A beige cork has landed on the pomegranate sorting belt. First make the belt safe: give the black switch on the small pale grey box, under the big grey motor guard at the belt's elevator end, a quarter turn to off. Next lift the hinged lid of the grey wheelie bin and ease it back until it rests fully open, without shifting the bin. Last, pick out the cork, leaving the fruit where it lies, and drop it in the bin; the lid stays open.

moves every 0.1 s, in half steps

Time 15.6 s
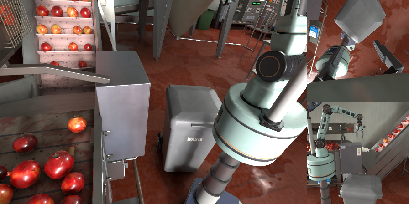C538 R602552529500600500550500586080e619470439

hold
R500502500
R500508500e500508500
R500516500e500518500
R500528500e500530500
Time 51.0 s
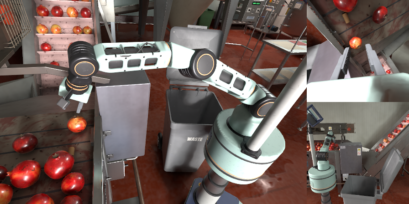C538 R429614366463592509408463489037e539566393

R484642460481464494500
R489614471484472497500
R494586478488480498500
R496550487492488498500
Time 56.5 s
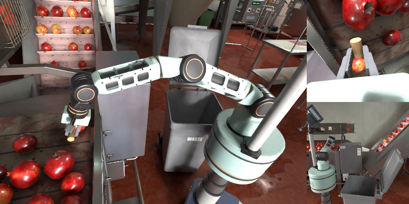C538 R426635359465593491410464477022e535574399

R524384515498510508500
R535354521498512510500
R543338529500514512500
R550334535500516512500
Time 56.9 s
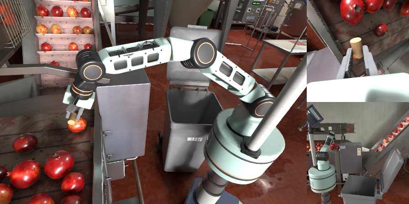C538 R431614362459591493410459483022e542560402

R561334543502518513500
R567338552502520513500
R571350565504520511500
R574358580504522511500
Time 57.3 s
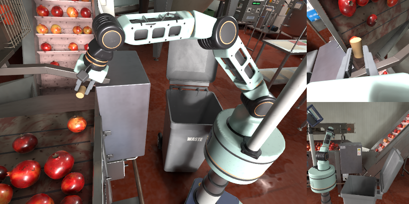C538 R442589370453588498412453492022e555542406

R578370599506524509500
R576386617507526507500
R574408637507526505500
R572426647509526504500
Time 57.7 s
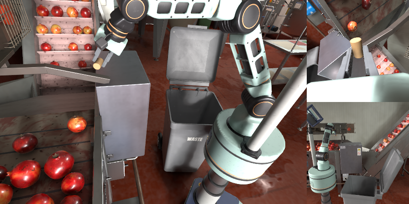C538 R454571388449586508414449502022e572528412

R568448660510528502500
R562466668511528498500
R557486673509528496500
R557500675507526493500e552480537
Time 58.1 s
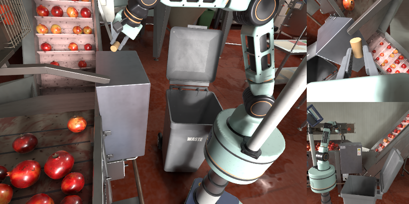C538 R463566415452585520415449512022e584521417

R559514675505526493500
R561526673506526491500
R564538670504526491500
R569548665504526489500
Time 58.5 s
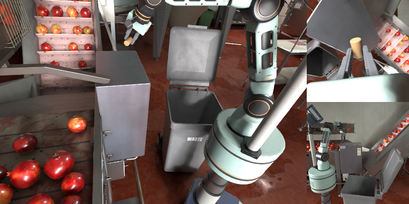C538 R473570442459587528415452523022e591519422

R572558657502526488500
R578568652500526488500
R582580641498526487500
R586590631496526487500
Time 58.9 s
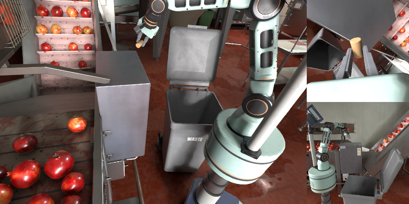C538 R485581466469589534416458534022e595518426

R592600622496528489500
R596606613494528489500
R598614603494528489500
R602618594492526488500
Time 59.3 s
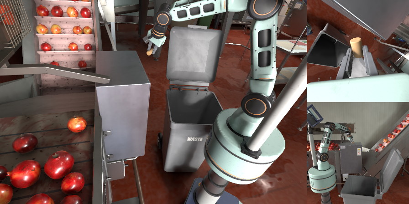C538 R500598483480592535420464548022e597518430

R604624584492526488500
R607626577492526488500
R609630569490528488500
R610630561490528490500
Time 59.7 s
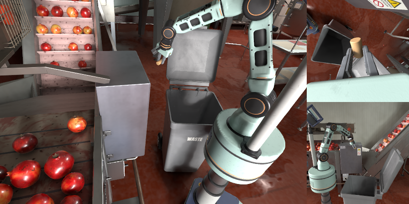C538 R516618496490594532426471561022e597519435

R611632557490528490500
R612632551489528492500
R613632549487528491500
R613632545487528491500
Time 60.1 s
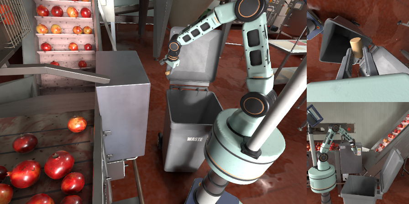C538 R534639504499596527435479573022e595522443

R611634547487528491500
R609636548489528492500
R607634546491528492500
R609632546491526492500
